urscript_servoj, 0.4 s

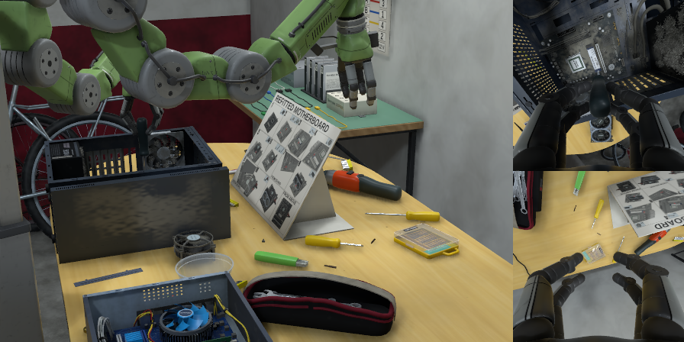R joints -1 31 39 57 118 154 55, 657 -177 380, 20 5 -98, 45 88 14, 43, tips 19 -30 147, 18 30 146, -18 30 147, -18 -30 147. L joints 34 -5 48 70 120 148 47, 432 434 205, 0 0 -100, -78 62 0, 20, tips 18 18 147, 18 -18 147, -18 -18 147, -18 19 147. Torso joints 802. Base. Camera -385 -1315 759, 53 78 -34, 82 -57 -2
servoj([-0.0140, 0.5458, 0.6832, 0.9890, 2.0558, 2.6887, 0.9576]) # right
rq_move(167) # right
set_thumb([0.019, -0.030, 0.147]) # right
set_index([0.018, 0.030, 0.146]) # right
set_middle([-0.018, 0.030, 0.147]) # right
set_ring([-0.018, -0.030, 0.147]) # right
servoj([0.5919, -0.0901, 0.8384, 1.2210, 2.0891, 2.5809, 0.8256]) # left
rq_move(214) # left
set_thumb([0.018, 0.018, 0.147]) # left
set_index([0.018, -0.018, 0.147]) # left
set_middle([-0.018, -0.018, 0.147]) # left
set_ring([-0.018, 0.019, 0.147]) # left
set_torso([0.802])
set_base([0.000, 0.000, 0.0000])

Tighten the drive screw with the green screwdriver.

servoj([-0.0141, 0.5456, 0.6799, 0.9913, 2.0581, 2.6859, 0.9601]) # right
rq_move(168) # right
set_index([0.018, 0.029, 0.146]) # right
set_ring([-0.018, -0.031, 0.147]) # right
servoj([0.5946, -0.0172, 0.6919, 1.3277, 2.0058, 2.6821, 1.6596]) # left
rq_move(213) # left
set_index([0.018, -0.019, 0.147]) # left
set_torso([0.803])
set_base([0.000, 0.000, -0.0001])
